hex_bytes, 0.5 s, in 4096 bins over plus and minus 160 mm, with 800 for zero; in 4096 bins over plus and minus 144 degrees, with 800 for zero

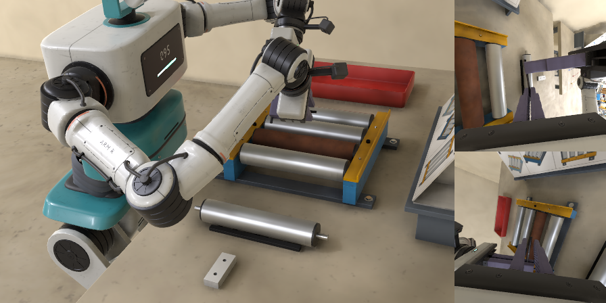R 125 543 1063, 22 71 67, -22 71 -67, 19. L 62 554 1086, -22 71 -67, -22 -70 -67, 4. Base. Camera 755, -4 51 86, 100 8 0

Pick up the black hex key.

7BC8016B1800800800D31800800800800800800FF1800800800
